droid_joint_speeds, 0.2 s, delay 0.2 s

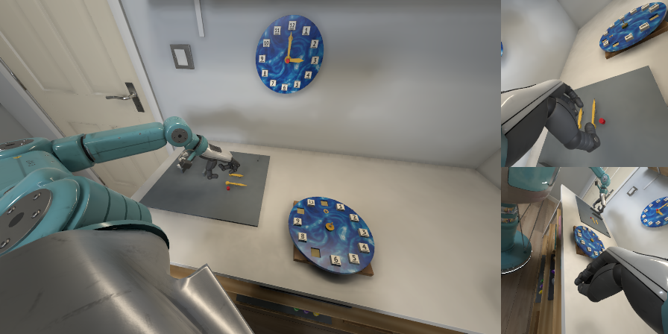R joints 88 58 -73 91 116 -78 -61, 502 -261 143, 0 0 -100, 0 100 0, 0, tips 11 43 121, 22 48 125, 3 51 126. L joints 122 112 -117 123 85 -51 -9, 379 443 84, 0 0 -100, -94 34 0, 23, tips 17 -20 107, 16 -73 108, 6 -44 74. Torso joints 240. Base. Head 47 41. Camera 153 61 503, 52 55 -66, 73 -68 0

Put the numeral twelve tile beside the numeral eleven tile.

[-0.02, 0.00, -0.01, -0.01, -0.01, 0.02, -0.01, 1.00, 0.000, 0.000, 0.000, 0.000, 0.000, 0.000, 0.000, 0.000, 0.000, 0.11, 0.12, 0.07, -0.73, 0.12, -0.06, -0.29, 0.76, 0.000, 0.000, 0.000, 0.000, 0.000, 0.000, 0.000, 0.000, 0.000, 0.009, 0.000, 0.000, 0.00, 0.00, 0.00]
